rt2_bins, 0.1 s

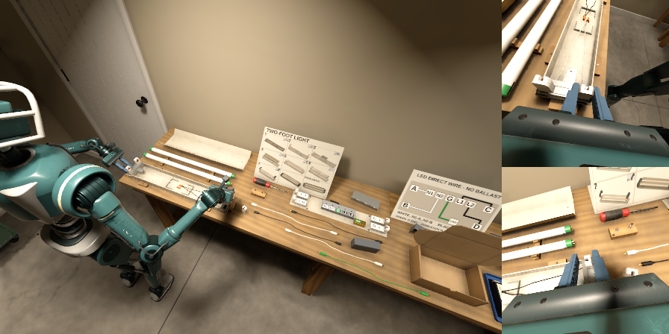R 412 -557 119, 75 -1 -66, 0 -100 1, 25. L 360 53 65, -1 -76 -65, -100 1 0, 25. Base. Camera -159 -888 1050, 61 23 -76, 37 -93 1

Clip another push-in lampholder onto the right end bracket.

0 128 128 128 128 128 128 196 128 128 130 129 129 128 255 128 128 128
